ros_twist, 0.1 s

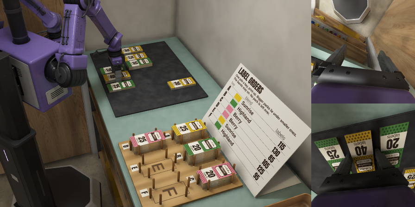R 417 -158 880, 0 0 -100, 57 82 0, 69. L 310 130 935, 0 0 -100, 26 97 0, 94. Base. Camera -640 -1158 1831, 64 46 -62, 58 -81 0

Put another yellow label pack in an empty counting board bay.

right_twist: {linear: {x: 0.000, y: 0.000, z: 0.000}, angular: {x: 0.00, y: 0.00, z: 0.00}}
right_gripper: {position: 0.029}
left_twist: {linear: {x: 0.000, y: 0.000, z: 0.000}, angular: {x: 0.00, y: 0.00, z: 0.00}}
left_gripper: {position: 0.094}
cmd_vel: {linear: {x: 0.000, y: 0.000}, angular: {z: 0.00}}
